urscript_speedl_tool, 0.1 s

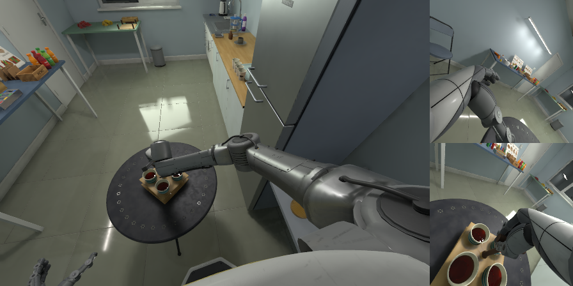R -300 719 474, 0 100 0, -71 0 71, 0, tips 18 43 133, 24 53 134, 7 55 135, -11 68 130. L -457 627 67, -15 25 96, 99 1 15, 104, tips 8 20 128, 25 -122 129, 6 -123 129, -11 -123 125. Base. Head -17 49. Camera 825, 0 75 66, 100 0 0

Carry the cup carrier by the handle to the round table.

speedl(in_tool([0.015, -0.001, 0.001, 0.00, 0.00, 0.00]), a=5) # right
rq_move(255) # right
set_thumb([0.000, 0.000, 0.000]) # right
set_index([0.000, 0.000, 0.000]) # right
set_middle([0.000, 0.000, 0.000]) # right
set_ring([0.000, 0.000, 0.000]) # right
speedl(in_tool([0.000, 0.000, 0.000, 0.00, 0.00, 0.00]), a=5) # left
rq_move(0) # left
set_thumb([0.000, 0.000, 0.000]) # left
set_index([0.000, 0.000, 0.000]) # left
set_middle([0.000, 0.000, 0.000]) # left
set_ring([0.000, 0.000, 0.000]) # left
set_base([0.000, 0.000, 0.00])
set_head([0.00, 0.00])
